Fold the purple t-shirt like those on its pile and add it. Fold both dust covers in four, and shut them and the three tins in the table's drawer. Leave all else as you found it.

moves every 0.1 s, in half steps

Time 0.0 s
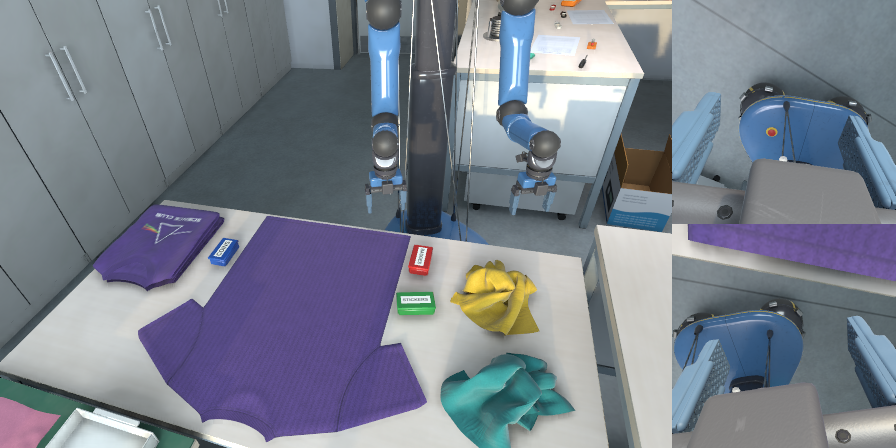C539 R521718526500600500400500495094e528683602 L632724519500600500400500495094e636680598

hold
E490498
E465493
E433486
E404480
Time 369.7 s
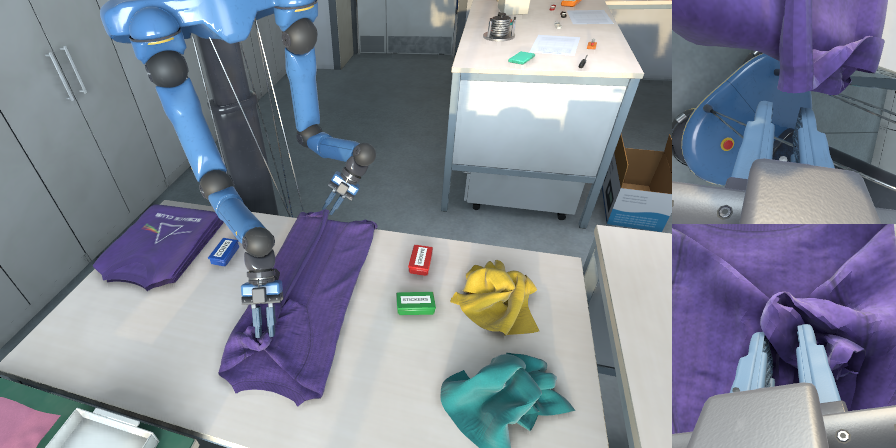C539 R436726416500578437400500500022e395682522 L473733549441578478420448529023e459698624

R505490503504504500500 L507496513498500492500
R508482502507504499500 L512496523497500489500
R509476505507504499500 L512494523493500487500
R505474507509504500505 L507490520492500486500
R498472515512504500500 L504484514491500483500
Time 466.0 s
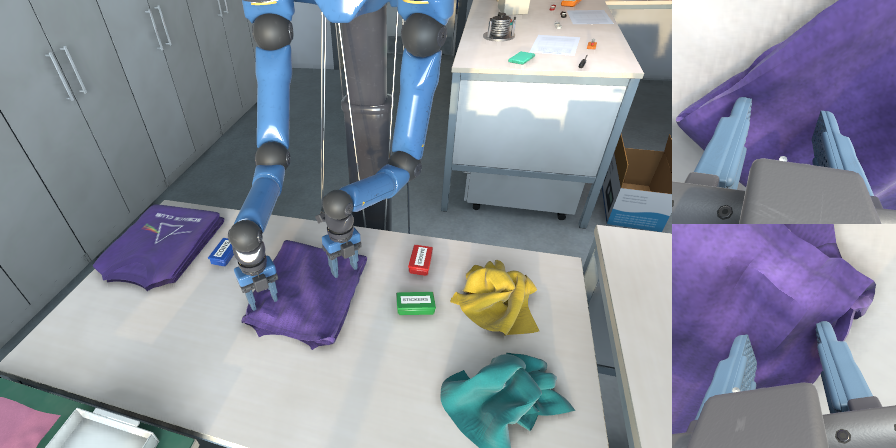C539 R432725443500600500410500456049e441662522 L486727469500600500410500456050e536681530

hold
L500500500
hold
R500500500
R499500498 L501502497
R499500498
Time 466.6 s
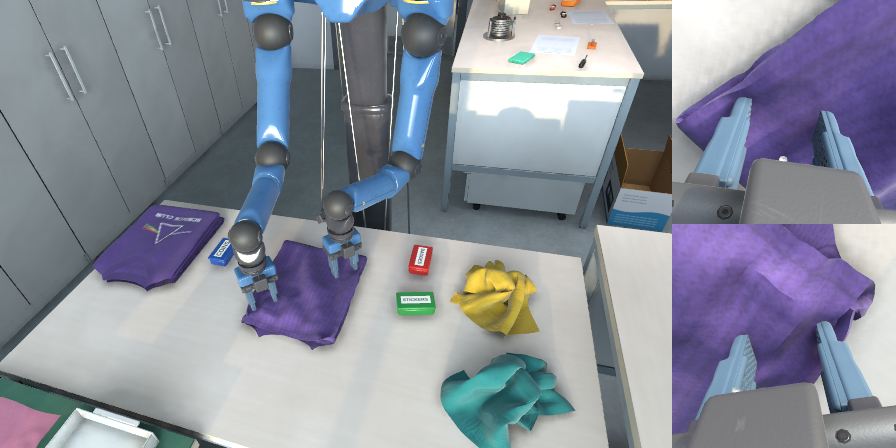C539 R432725443500600500410500457049e441662522 L486727469500600500410500456050e536681530

hold
hold
R500500500
R500504500 L500502500
R500506500 L500504500
R500506500 L500504500
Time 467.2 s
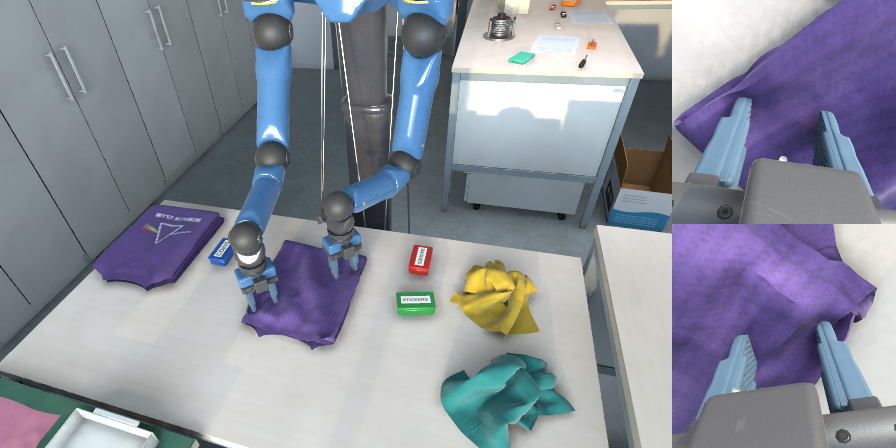C539 R432726443500600500410500457049e440662522 L486727469500600500410500456050e536681530

R500506500 L500504500
R500506500 L501506502
R500506500 L501506502
R500506500 L500504500
R500506500 L500504500
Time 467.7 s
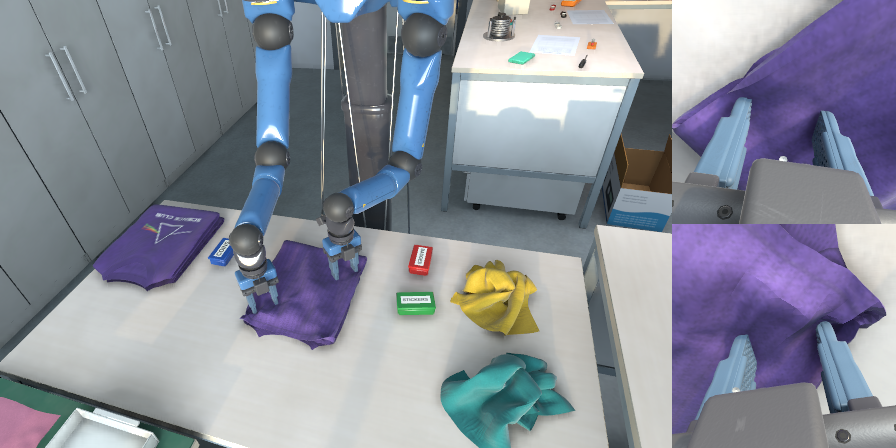C539 R432728443500600500410500457049e440662522 L486729469500600500410500456050e536681530

R500506500 L500504500
R500506500 L500506500
R500506500
R498506501 L500506500
hold
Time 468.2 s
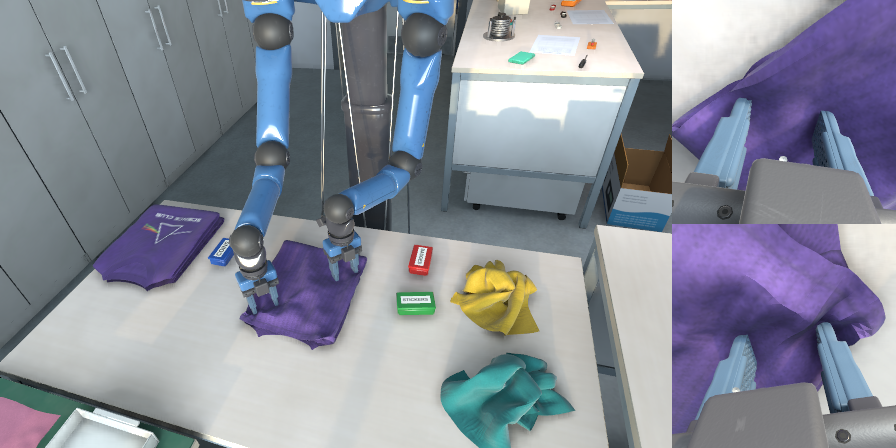C539 R432729443500600500410500457049e440661522 L486730469500600500410500456050e536681530

R500504500
R500506500
R499506503
R496506508500506500500 L501504496500506500500
R495506516500512500500 L506504492500514500500
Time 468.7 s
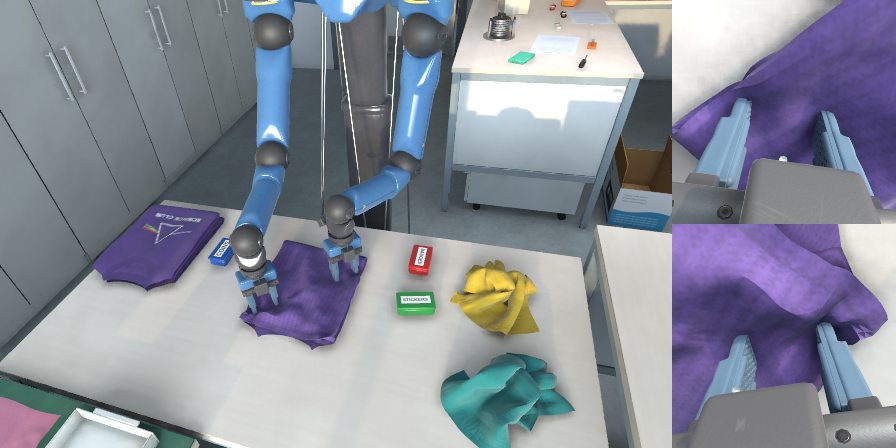C539 R431729444500600500409500459049e440662522 L486730468500600500409500459050e536681530

R493506523500518500500 L506504487500518500500
R490506527503520501500 L507504485500520500500
R491506530503522501500 L509504482500522500500
R492506532500524500500 L508504480500524500500
R493508536502526499500 L506504479500526500500
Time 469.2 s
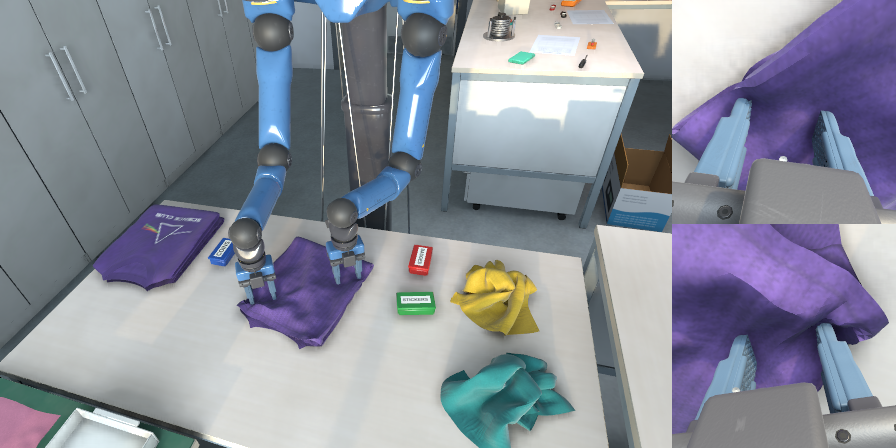C539 R430730451500600499402500479049e440668530 L488730464500600500402500479050e536681528

R494508538502528499500 L506504479500528500500
R495508542502530499500 L504504475499530498500
R496508544503532501500 L502504474499530498500
R499508547503532501500 L500504475500532500500
R502508548502534499500 L499504473500534500500
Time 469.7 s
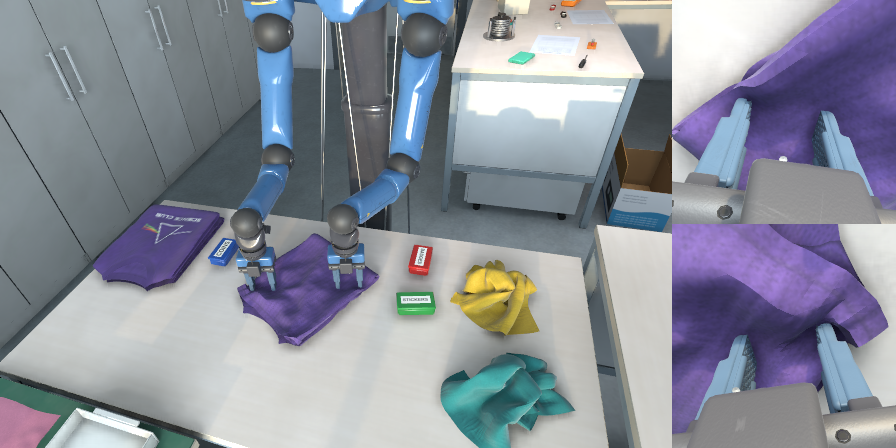C539 R429730461500600499400500505049e441674540 L489730458500600500400500505050e534679524

R503508547502534499500 L497504472500534500500
R506508549503534501500 L492504471500534500500
R508508548503534501500 L490506472500534500500
R512508547502536499500 L488504472498536501500
R514508546502536499500 L485504475498536501500
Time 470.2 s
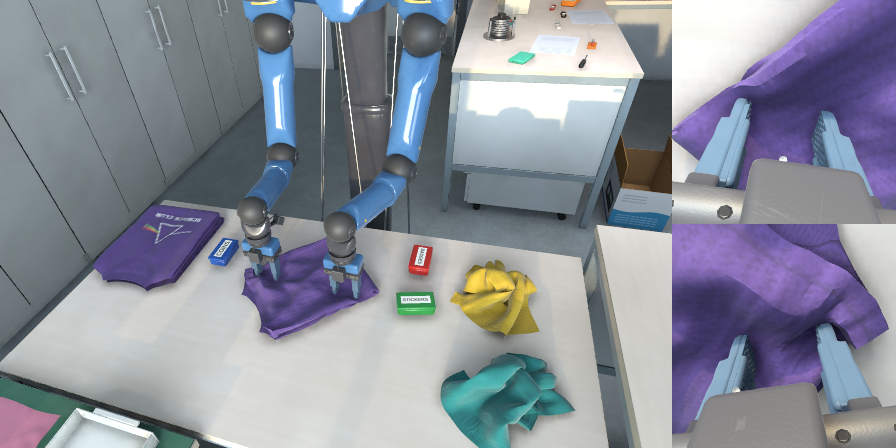C539 R431730474500600499408501540049e443679552 L487730451500600500408500540050e530677518

R515508545502534499500 L483504476500534500500
R519508542502534499500 L482506477500534500500
R521508542504534499500 L480504477500534500500
R520508540504532499500 L478504480500532500500
R521508537502530499500 L476504481501532502500
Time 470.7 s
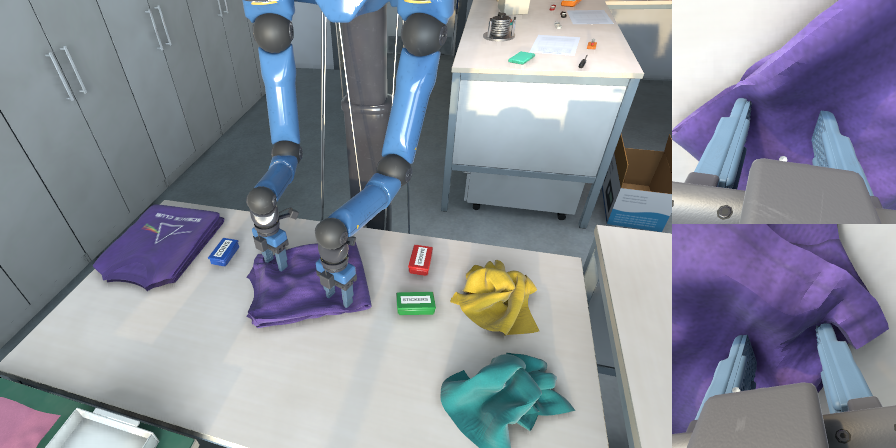C539 R436730484500600499425501566049e445682563 L481730445501600500425500566050e526674512

R522508535502530499500 L478504484501530502500
R522508533504530499500 L477506487500530500500
R523508530504528499500 L477504489500528500500
R522508526502524499500 L478504491500526500500
R520508523503522501500 L478504491498524501500
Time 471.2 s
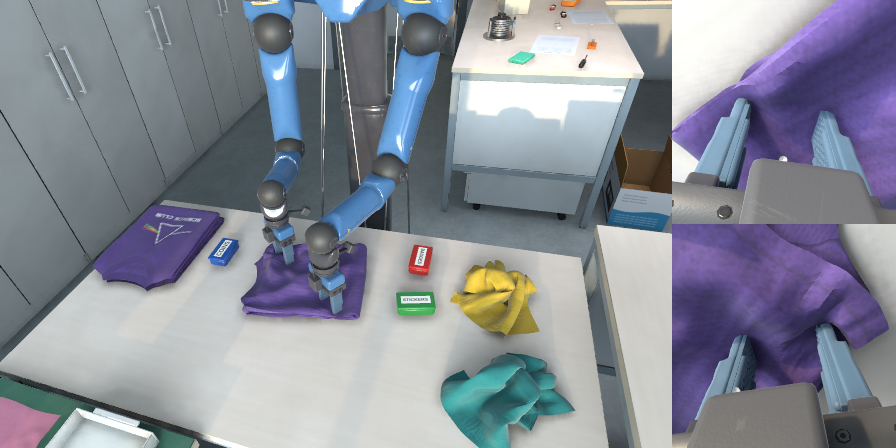C539 R441730491500600499443501582049e446683571 L476730442501600500443500582050e522670507

R520508521502522499500 L478506493500520500500
R517508519502518499500 L482506496501518502500
R513508514502514499500 L484504497501516502500
R510508509504508499500 L491504499500510500500
hold
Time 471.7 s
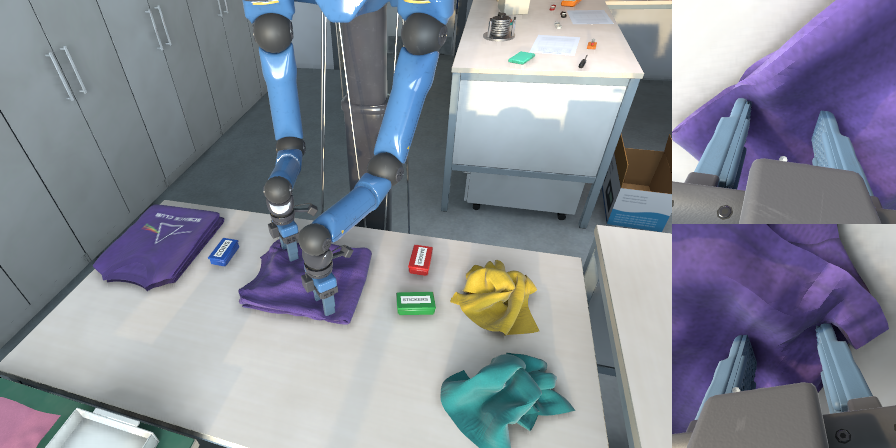C539 R445730495500600499456501590049e447683574 L472730441500600500456501590050e519668505

hold
R501508504502500499500
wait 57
R501502502 L498498501
R501494502500498500500 L498492501
R501490502498498501500 L499488498
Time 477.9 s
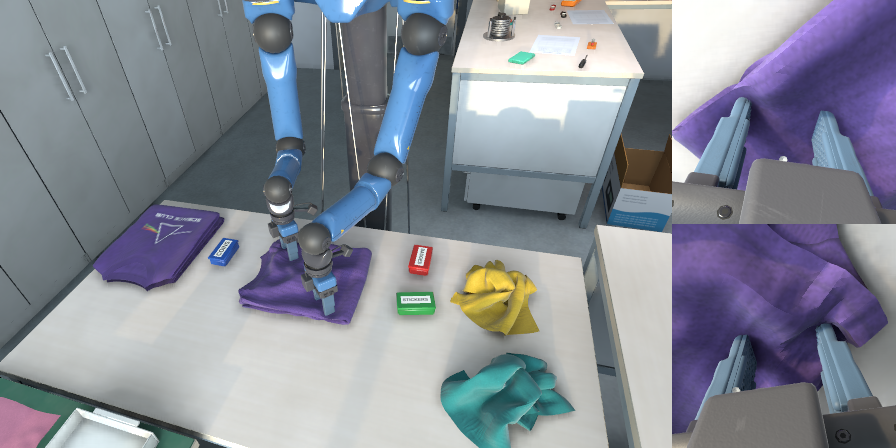C539 R445729495500600499456501590049e447683574 L472729441500600500456500590050e519669505

R500484500498498501500 L500484500
R499480498498496501500 L500480500
R499480498498496501500 L500478500
R499480498496494501500 L500480500501500502500
R499482496497490503500 L500482500
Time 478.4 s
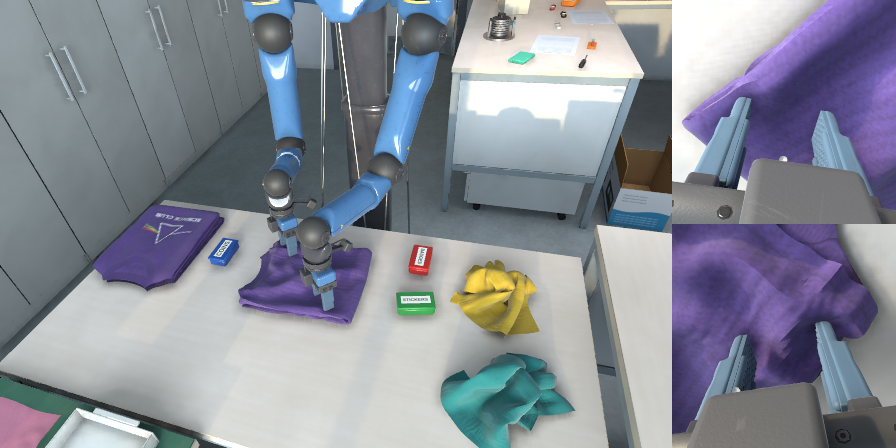C539 R445724494499600496452503588049e447683574 L472724441500600500456500590050e519668505

R496482495499482503500 L500484500498502501500
R496482493499474503500 L498484501
R494482494499472504500 L499484503498502501500
R491482492499470504500 L499482504496502501500
R488480489499470504500 L499484504496502501500
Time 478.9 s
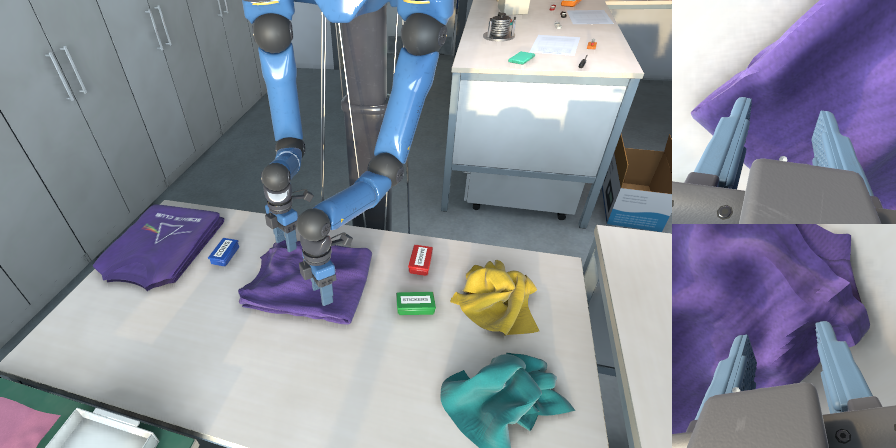C539 R444719492497600495433502574049e447683572 L472719441499600498458502591050e520669506

R483480489499468504500 L499484504496502501500
R481482487499468504500 L498484507496502501500
R480482484499468504500 L498484507496502501500
R477482482499468504500 L498484507496502501500
R473482482498468505500 L499486509496502501497
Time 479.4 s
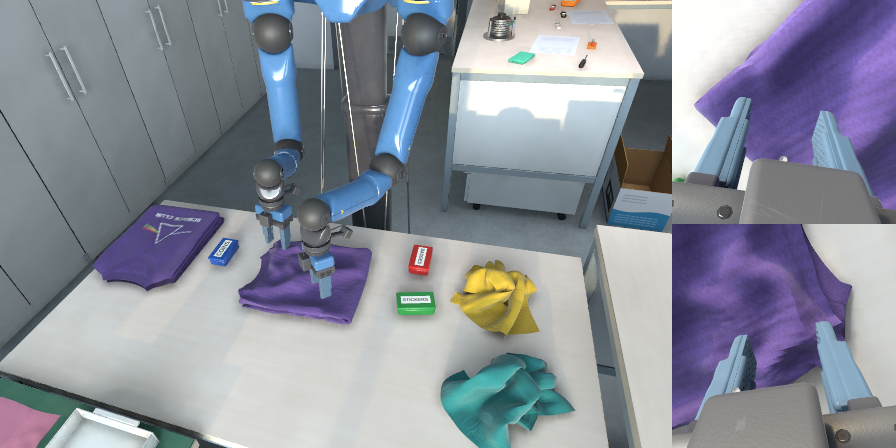C539 R439714489495600493415499552049e446683568 L471715442497600494460504591050e521671509

R470484481498468505500 L498486511
R469484479499468504500 L498486511496502499500
R467484477499468504500 L498488513496502499500
R466486476499468504497 L496488514496502501500
R464488476499470504497 L496488514
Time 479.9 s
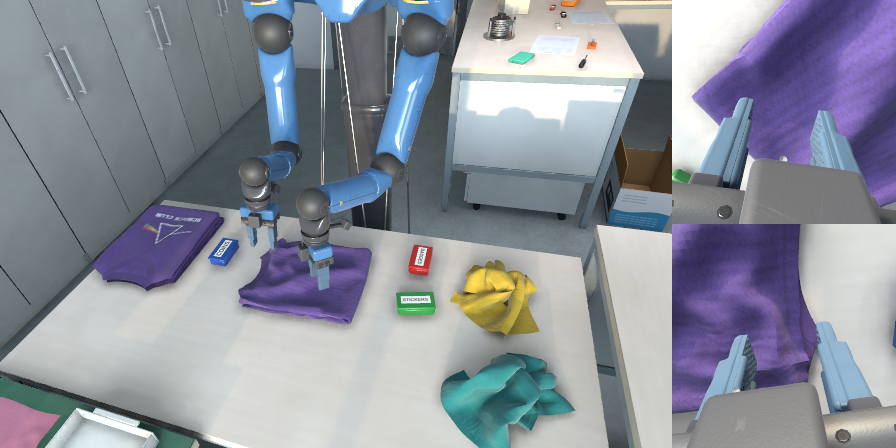C539 R429710482494599490402496520049e444681562 L470711446497599490461508592047e521672512

R464488476499470504500 L496490514496502501500
R464490474499470504497 L496492514496502501500
R464490474498472505500 L497494516496502501500
R462492475498474505500 L497494516
R462494475499474503500 L496494514498502501500
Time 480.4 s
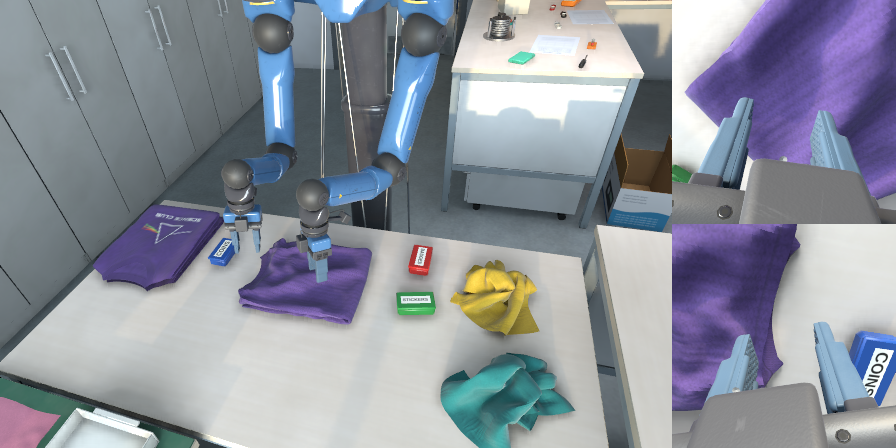C539 R420707476493599487400492495046e441680555 L470709450495599487463510592047e523674515

R464494476499476503500 L498496513496502501500
R467494477499478504500 L498498513
R469496479499480504500 L496498514498500501500
R470498481499482503500 L496498514498500501500
R473498484501484502500 L498500511498502501500
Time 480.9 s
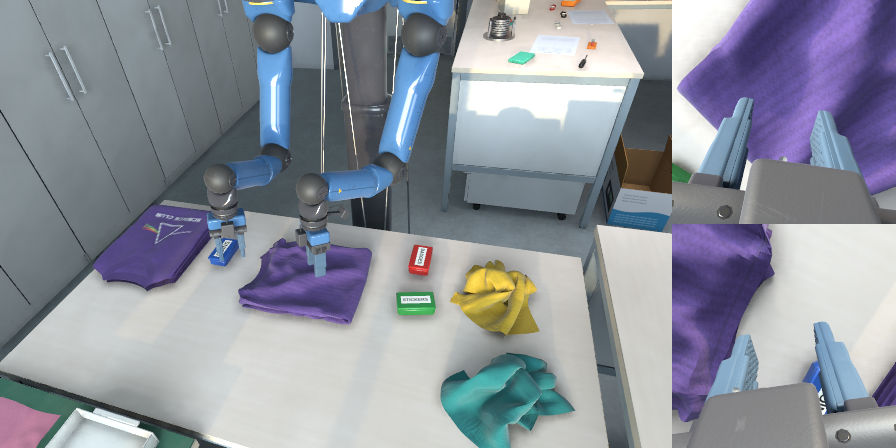C539 R410706469493599485405489472046e437677549 L469708454494599485463512592047e524676518

R478498484499486503500 L499500509
R488500489
R497500497500498500500
hold
R501498502
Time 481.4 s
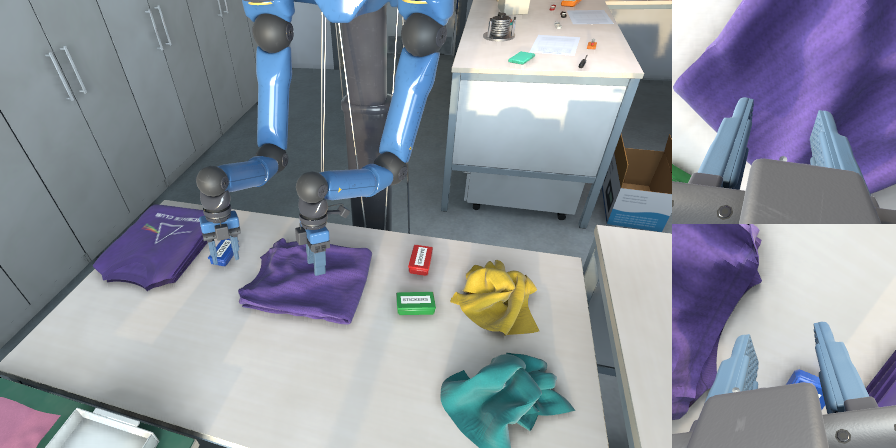C539 R406706466494599484407489466046e435676546 L468708455494599484464513592047e524676519

hold
B500498505
B498494514
B496489525
B494485535
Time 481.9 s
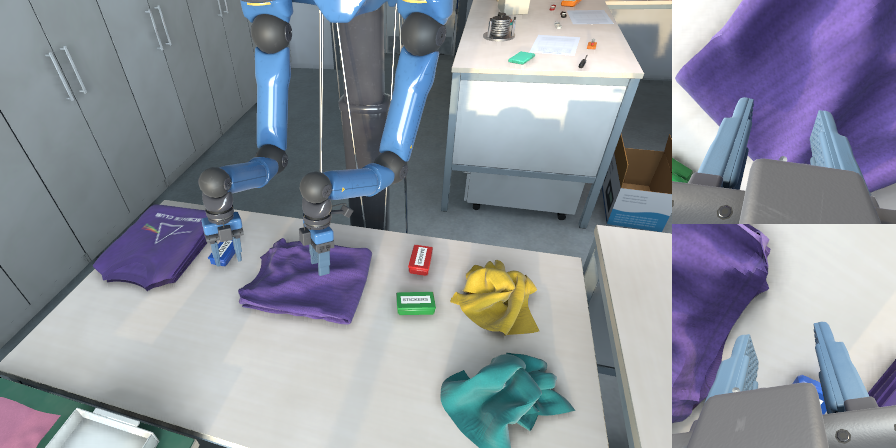C539 R409706464494599484408489462046e434676545 L472708455495599484460513591047e525676522

B493482544
B492479552
B491476559
B490473565
B490470570
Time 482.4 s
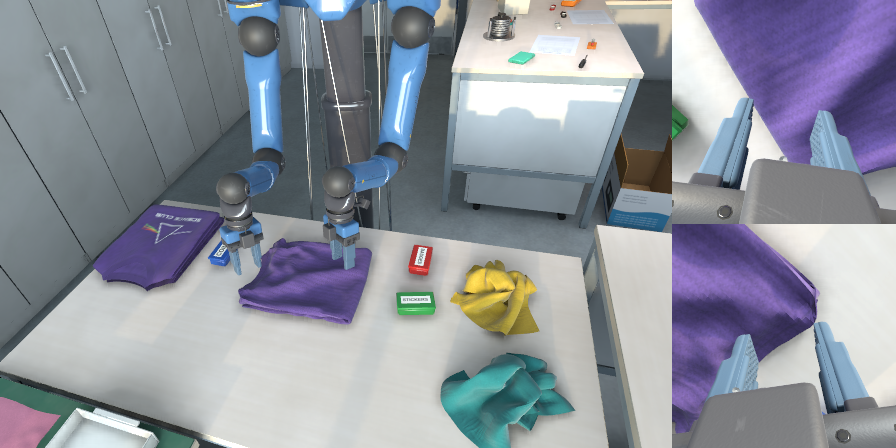C539 R425706455498599483418488444046e433676539 L488708459498599483442513581047e526676535

B490469574
B489468576
B489468577
B489468577
B489469576
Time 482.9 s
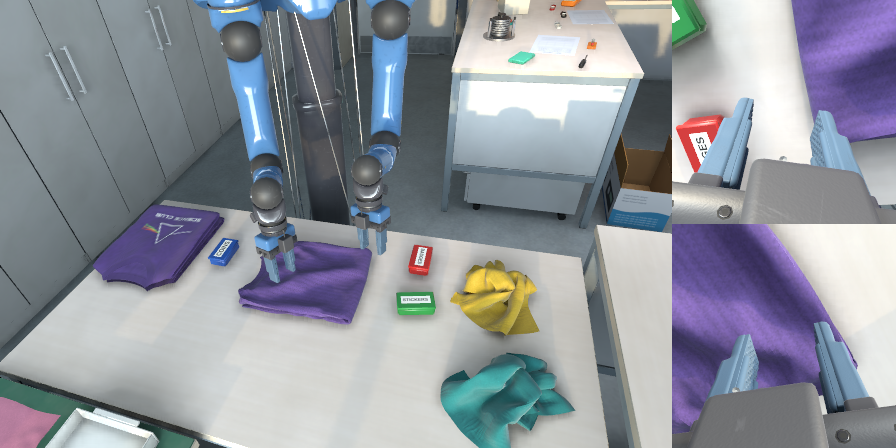C539 R447706448502599483436489424046e433676531 L507708469503599483423513563047e523676554

L500500500 B489470573
B490471568
B491474562
B492477555
B493480548
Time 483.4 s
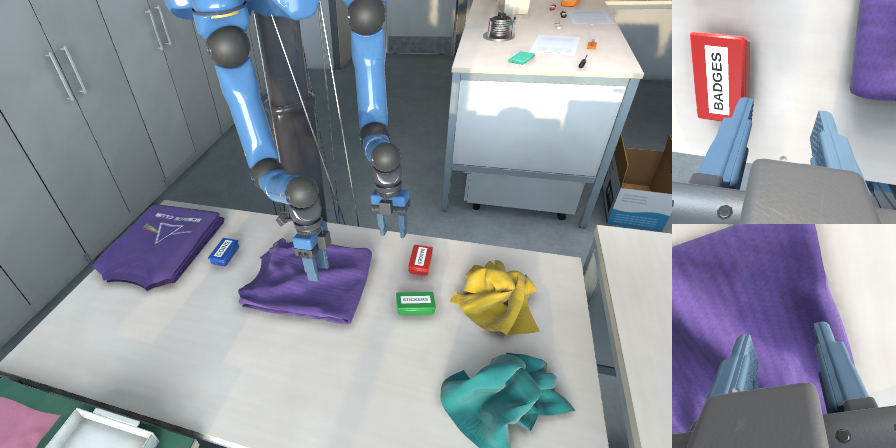C539 R472706447507599484460489409046e435676523 L524708484507599485408513538047e516676569

B494484539
B495488530
B497492520
B498496510
hold
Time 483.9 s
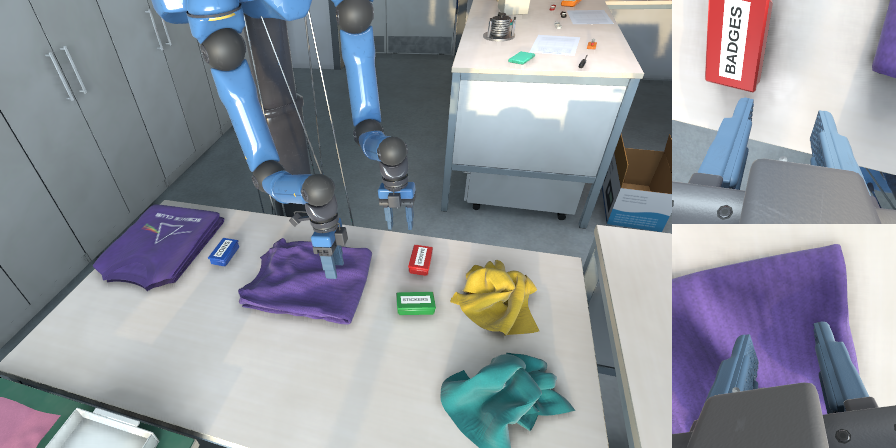C539 R481706449509599485469489405046e436676521 L529708491509599486405513529047e512676574

hold
hold
hold
hold
R501500498500494500500 L496500499
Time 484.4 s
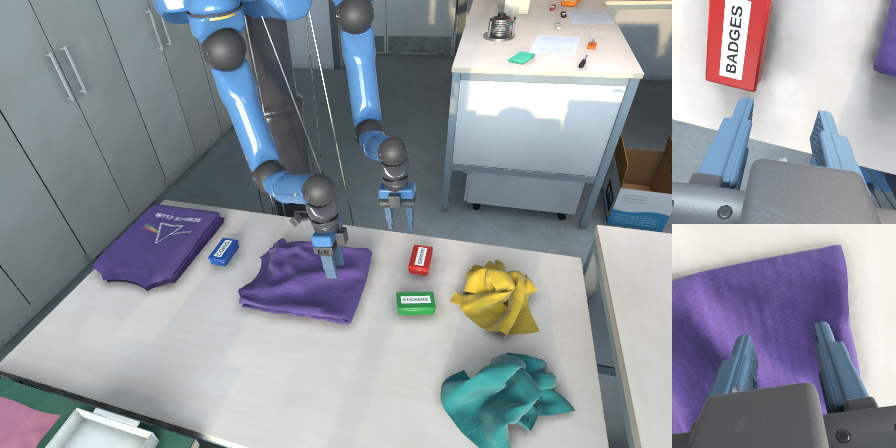C539 R481706449509599485469489405046e436676521 L529708491509599486405513529047e512676574

R502502497501488503500 L491502496502500501500
R503502495501482503500 L489502495
R503504495501480503500 L489502495502500501500
R502504494501480503500 L487504494502502501500
R503504492502478501500 L486502493502502501500
